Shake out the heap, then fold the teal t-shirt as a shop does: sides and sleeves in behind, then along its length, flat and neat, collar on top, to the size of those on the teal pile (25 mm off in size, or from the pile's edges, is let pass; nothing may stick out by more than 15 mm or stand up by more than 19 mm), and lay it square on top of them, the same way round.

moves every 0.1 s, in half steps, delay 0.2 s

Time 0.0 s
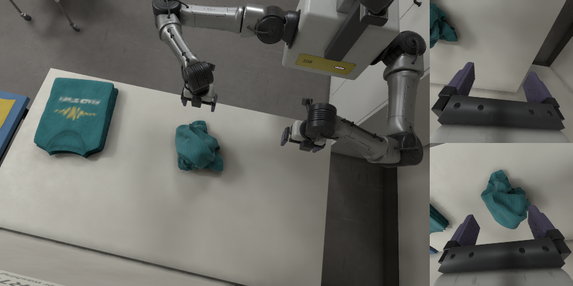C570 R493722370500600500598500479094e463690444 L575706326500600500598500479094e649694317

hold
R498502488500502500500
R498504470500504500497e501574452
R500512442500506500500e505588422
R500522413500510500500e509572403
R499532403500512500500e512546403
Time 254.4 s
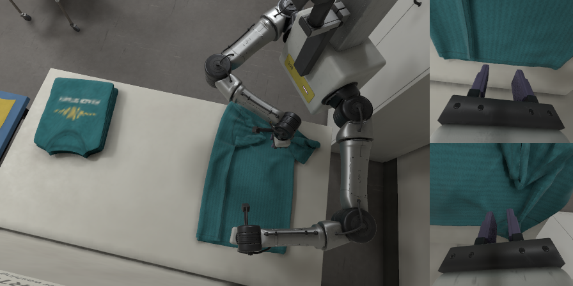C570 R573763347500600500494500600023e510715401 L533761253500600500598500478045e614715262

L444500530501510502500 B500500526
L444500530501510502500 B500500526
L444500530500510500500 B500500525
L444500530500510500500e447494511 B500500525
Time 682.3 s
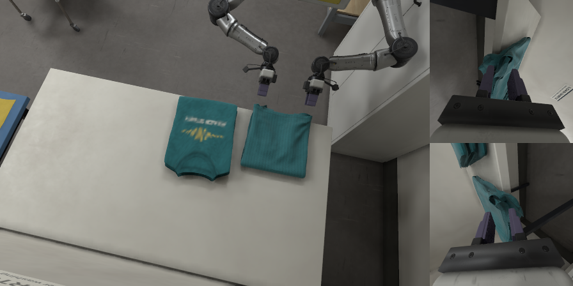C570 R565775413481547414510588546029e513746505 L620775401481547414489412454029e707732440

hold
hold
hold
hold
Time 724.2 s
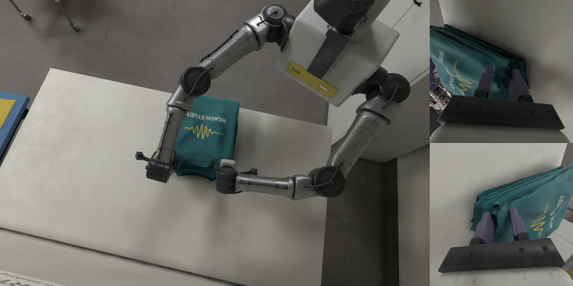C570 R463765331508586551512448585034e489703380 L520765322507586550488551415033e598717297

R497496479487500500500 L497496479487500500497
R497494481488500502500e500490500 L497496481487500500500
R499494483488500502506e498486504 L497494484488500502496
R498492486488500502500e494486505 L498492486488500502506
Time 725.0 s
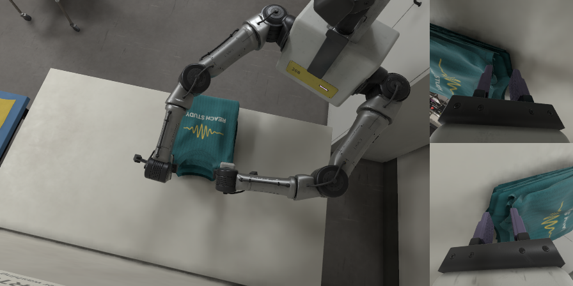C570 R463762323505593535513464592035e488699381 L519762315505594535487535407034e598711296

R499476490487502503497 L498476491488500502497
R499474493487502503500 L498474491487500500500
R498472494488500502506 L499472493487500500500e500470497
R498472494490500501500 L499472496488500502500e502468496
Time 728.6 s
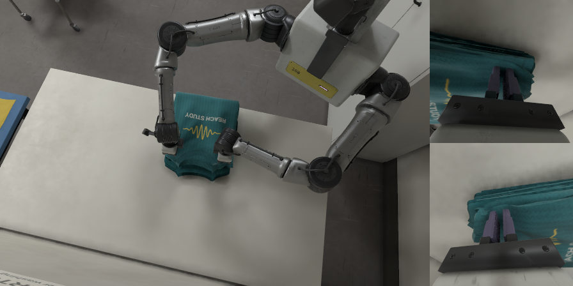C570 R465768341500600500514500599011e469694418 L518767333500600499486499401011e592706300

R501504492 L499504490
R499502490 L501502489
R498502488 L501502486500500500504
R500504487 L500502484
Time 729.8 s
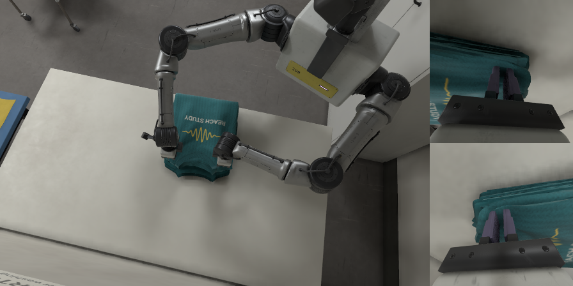C570 R465768337500600500514500599012e470694414 L518767330500600500486500401011e592706299

hold
R502492499500500500504 L502492499500500500504
R502480499 L502482499
R501464502e498480507 L501466502
R499454508499500498507e497468515 L502454509500500500506
R497452524e493472529 L507452523
R500456540500500500500e491476545 L511458538
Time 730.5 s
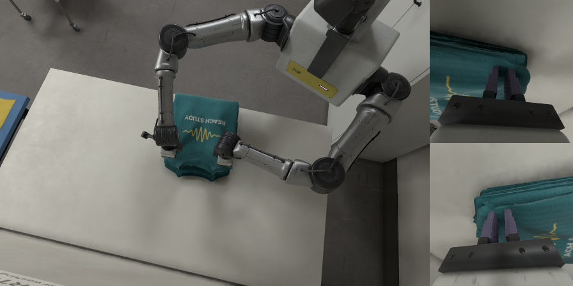C570 R465764337500600500514500599016e470692415 L518764330500600500486500401015e593704299

R502466548 L513466546
R502476551500500500504 L512478551499500498504
R503484553 L510484552
R503488553 L510486552500500500500
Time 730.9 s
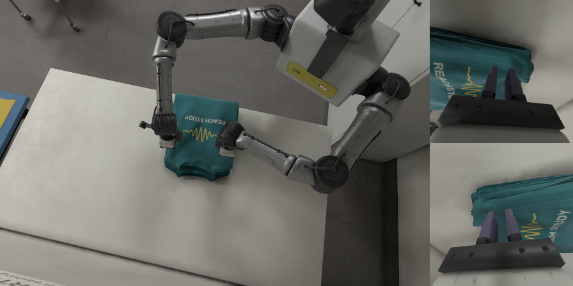C570 R465755343500600499514501599019e468687424 L520755335499600500486500401018e592698299

R506494550 L510492549
R506496544 L509496545e486492512
R504496533 L506498532
R503498521 L503498519500500500504
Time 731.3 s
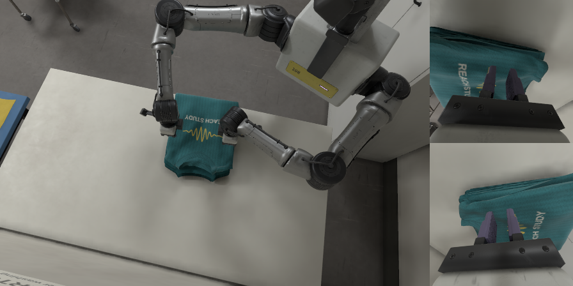C570 R466752356500600499514501599023e467686435 L522752347500600499486499401022e589697301

R501500510 L502500509
hold
hold
L500500500502500499497
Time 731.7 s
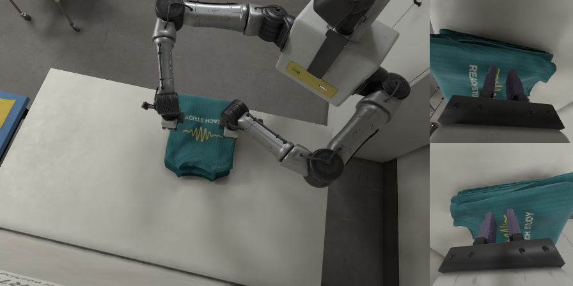C570 R466751361500600499514501599023e466686441 L523751352499600499486499401022e588696303

hold
L500500500500500500500
hold
hold
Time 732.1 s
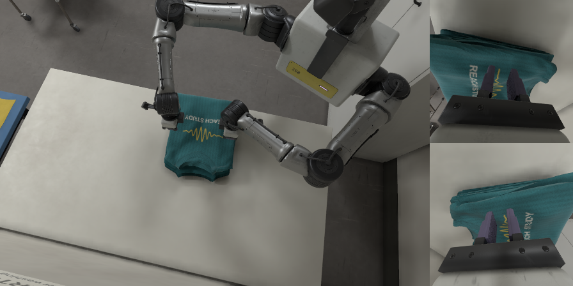C570 R466751361500600499514501599023e466686441 L523751352500600500486500401024e588696303

R499500490 L498500491
R499502480500500500503 L494502481500500500497
R499504464500500500503 L493504467
R498508454500500500495e504494452 L489506457500500500497
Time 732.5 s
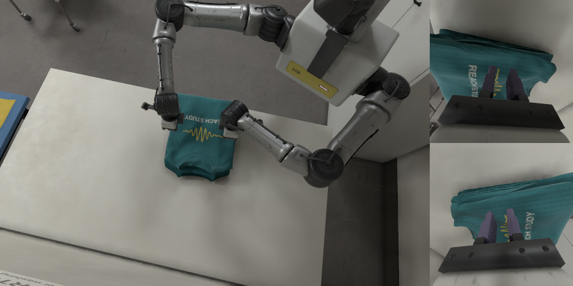C570 R466751360500600500514501599023e466686440 L523751351500600500486500401020e588696303

R500510450 L488510452
R500510450500500500489 L488512452
R498514452 L487514454
R498516452500500500491 L487516454500500500496
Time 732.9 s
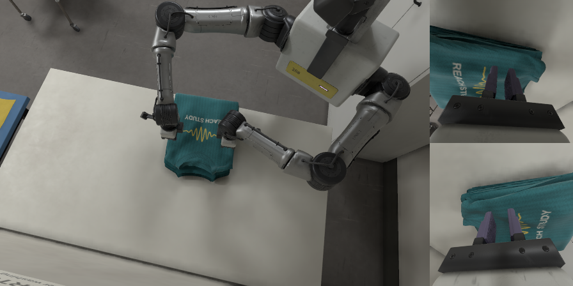C570 R466753350500600500514500599026e467686431 L521753342500600500486500401017e590697301

R498522452 L487520451
R500524450 L488524452
R500528463 L491528465e502508499
R500528479 L496530480
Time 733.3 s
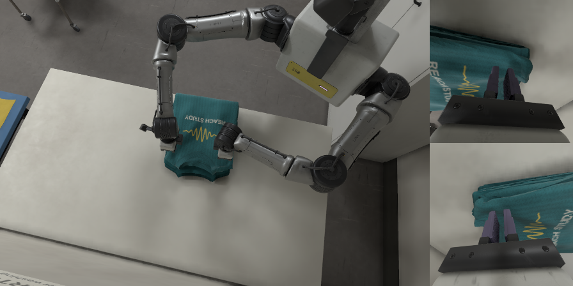C570 R466757340500600500514500599013e469688420 L518757332500600500485500401013e592700299

R499532493 L496530493
R499530498 L499530498500500500503
R500526500 L500526500
R500522500500500500497 L500522500
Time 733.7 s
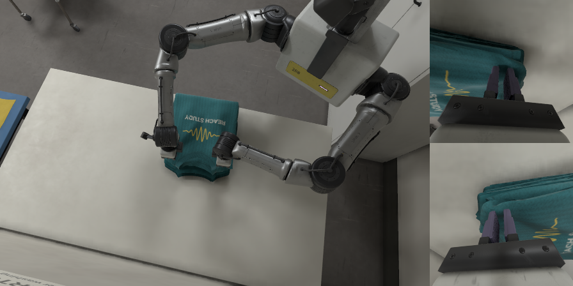C570 R466764335500600500514500599013e470692413 L517763328500600500486500401013e592703299

R500516500 L500514500498500501497
R500510500 L500510500
hold
L501504502
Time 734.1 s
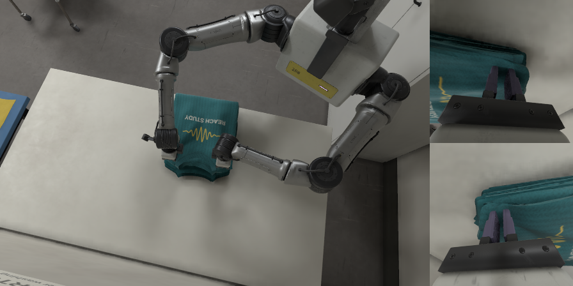C570 R466767335500600500514500599010e470695413 L517767328500600499486499401016e592705300

R501502504e500492500 L502502506
R502502509 L502504509
R502502512 L502504512
R502504514500500500505 L503504513
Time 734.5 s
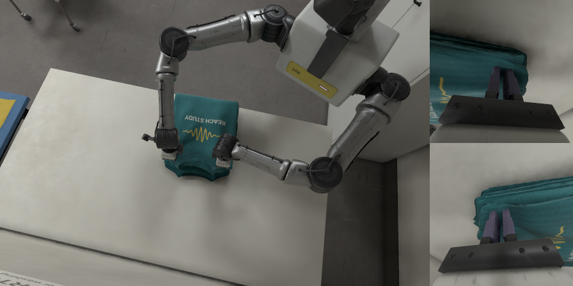C570 R466768336500600500514500599010e470694413 L517767328500600499486499401011e592705300

R502502514 L503502516
R502502514 L503502516502500499504
hold
hold
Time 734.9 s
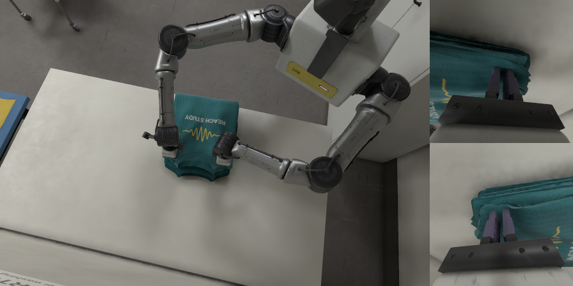C570 R466768338500600500514500599013e470693415 L517767330500600499486499401010e592705300

R501492502 L501494504
R504482502502500499509 L501482504501500502509
R503468500 L498470501
R505460493500500500509 L496462495500500500509
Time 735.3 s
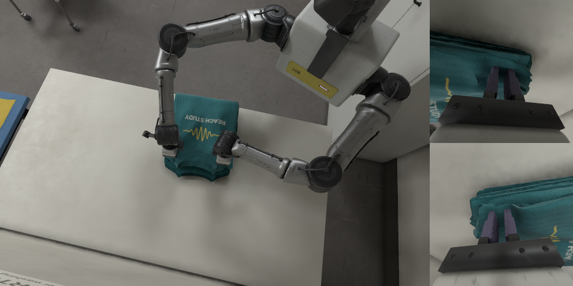C570 R466766339500600500514500599019e470693416 L517766331500600500486500401018e591705300

R506460479 L489460481
R510466465500500500509 L484466469500500500509
R509476453 L482478457
R510486450500500500505 L483486452500500500505
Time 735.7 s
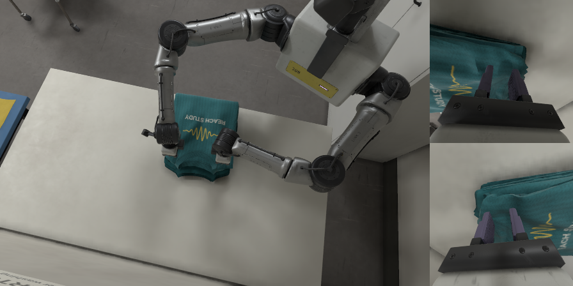C570 R467759336500600500514500599036e470690415 L516759329499600500486500401036e592702300

R507498452 L484496456
R503504461 L487504466
R501508473e514498470 L491508477
R500506484e509498479 L495506485e494496502
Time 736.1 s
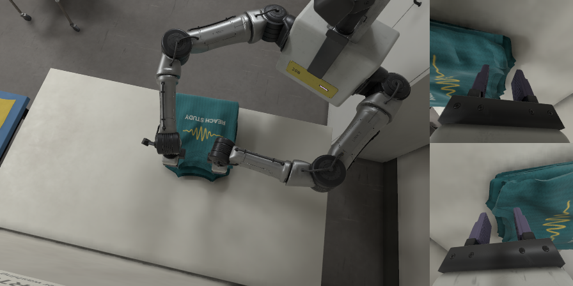C570 R469756326500600500514500599045e473690406 L512756320500600500486500401045e591701300

R499502493 L499504493
L499500498
hold
hold
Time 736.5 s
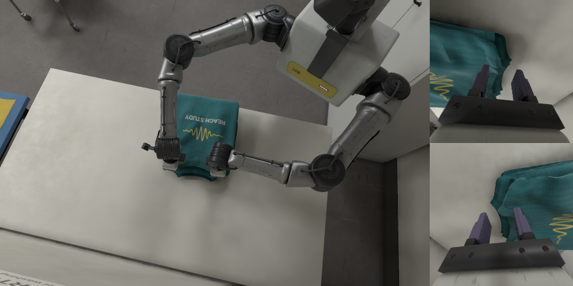C570 R469757323500600500514500599045e475690402 L511757317499600500486500401045e591700300

R502504499503500500500 L499504498502500499500
R502510496503500500497 L497510497504500499497
R503520495506500500507 L495518497506500498507
R503526497507500499500 L493524495507500499500
R503528497507500499500 L496528498
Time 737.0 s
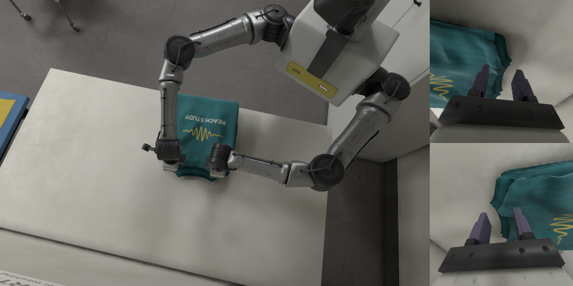C570 R469758322500600501514499599045e475691401 L511758317500600501485501401045e591701300

R502528499 L499528498504500499500
R500528500503500500500 L499528498
R498526501 L500526500
R500520500 L500520500
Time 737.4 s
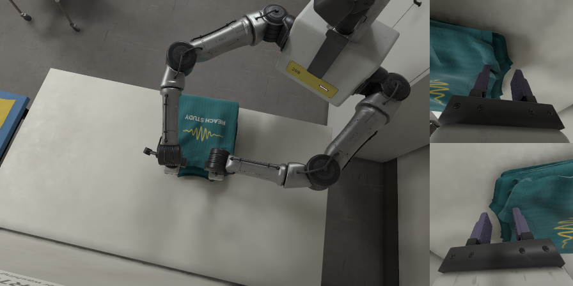C570 R470764322501600506514494599042e477694397 L510764316501600505485505401042e590706302

R500516500 L500516500503500500500
R500510500502500499500 L500512500
R500508500502500499493 L500508500500500500493
R501506504 L501506502500500500500
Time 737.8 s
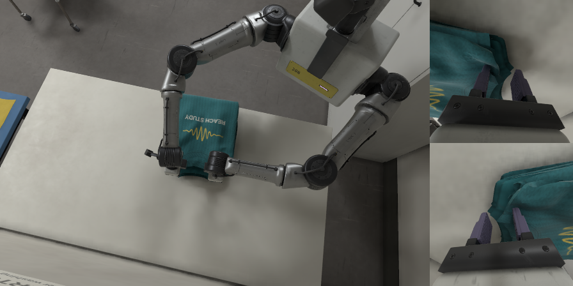C570 R469769322501600506514493599042e477697396 L510768316501600507485507401042e589709302

R502506509501500502485 L502506506502500499486
R501506510503500500500 L502504509503500500500
R502506512504500499479 L502504512503500500479
R503504510504500499500 L503504510503500500500
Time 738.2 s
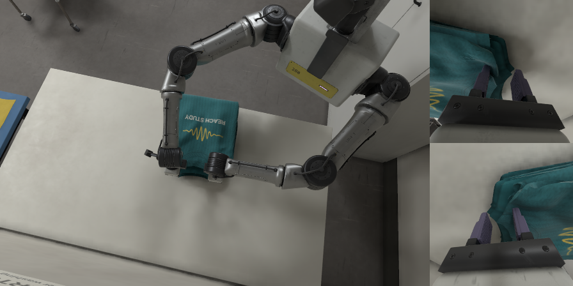C570 R469769322501600508514492599042e478697396 L510769316502600508485508401042e589709303

R502504506503500500490 L502504506503500500490
R502504506504500499500 L502504506504500499500
R502504509504500499493 L504504507504498499494
R503504510504500499500 L502504509504500499500
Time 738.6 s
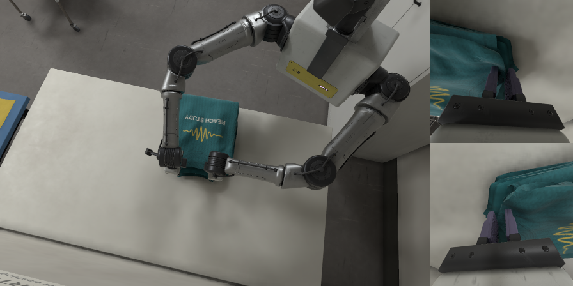C570 R470769324501599511515489598016e477697396 L510769318501599511485511402015e590710303

R503504510504500499495 L504502507504500499500
R502504509 L504502507504500499495
R502504506503500500500 L504504507
hold
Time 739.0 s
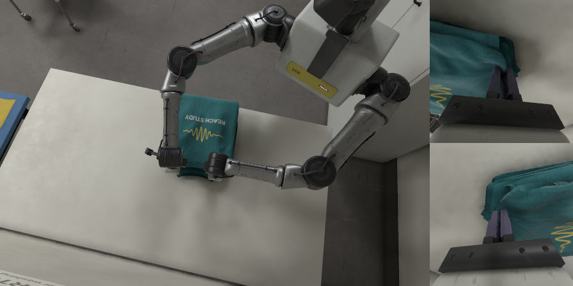C570 R470769325502599514514485598000e477697396 L510769319502599514486514402008e590711303

hold
hold
hold
hold
R503494503502500499507
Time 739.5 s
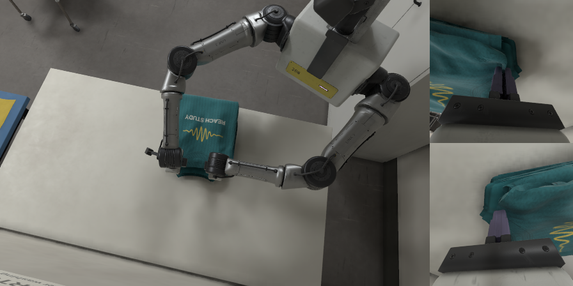C570 R470769326502599515515484598000e478697396 L510769320502599515486515402003e590711303

R501484502502500499520e499486498
R497478497e503482492
R495476491503500500540
R494484487504500499533
R495488485504500499500
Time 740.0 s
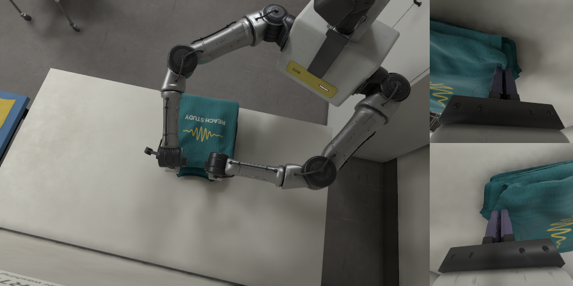C570 R470766326502599516514484598009e478695395 L510769320502599515486515402003e590711303

R498496491
hold
hold
hold
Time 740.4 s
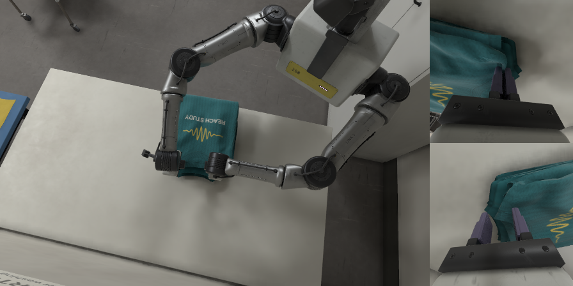C570 R469763323503598519514481597042e480695392 L510769320502599515486515402003e590711303

hold
R500512500503500500500
R500524497504500499505
R502530496
R500526500
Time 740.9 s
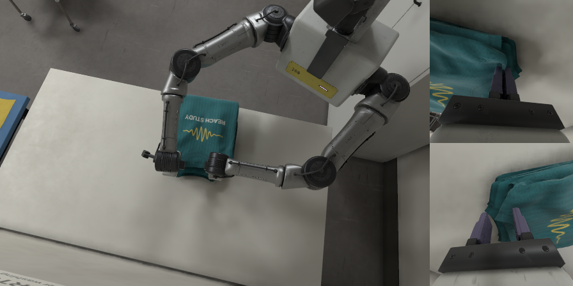C570 R468765323502598520514480597042e480695391 L510769320502599515486515402003e590711302

R500514503
R501506502500500500493 L501504502
R503504503503500500500
R504504507504500499483
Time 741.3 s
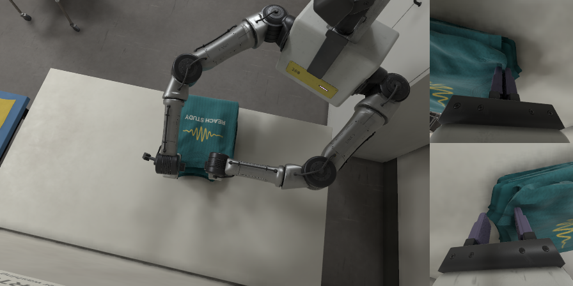C570 R468769322503598521514479597047e482699389 L510769320502599515486515402003e590711303

R503504510506500498500
R502504512507500499484
R502504512510498499500
R503502510509498498492
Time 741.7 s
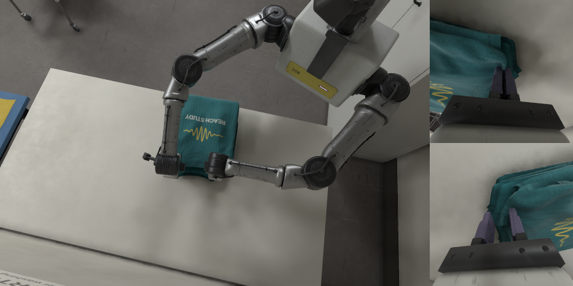C570 R469769323504597523514476596026e482699389 L510769320502599515485516402003e590711303

R503502510509500498500
R501502510510500499494
R501504510512500498500
R502502509512500498495
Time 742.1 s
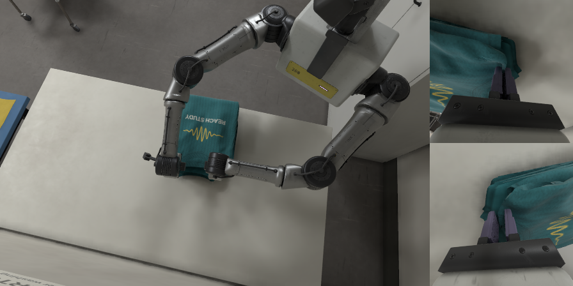C570 R469769325504595529513470595012e483699388 L510769320502599515486516402003e590711303

R502504509514500498495
R501504507514500498500
hold
R501504504503500500500
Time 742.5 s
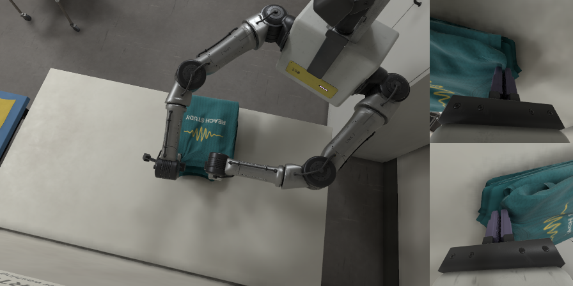C570 R469769326506592538513461591004e485701385 L510769320502599515486515402003e590711303

R501504504501500502490
R501504502
hold
hold
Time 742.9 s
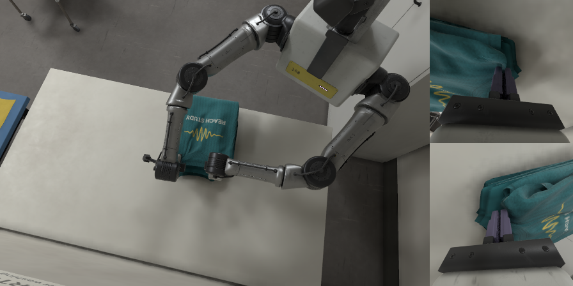C570 R469769327506591541513459590003e486702383 L510769320502599515486516402003e590711303

hold
R501502502497500500500 L501502502502500499500
R500498500 L503502503504500499500
R500492500496500501500 L503500503509500498500
R500486497493500501500 L503498503512500498500
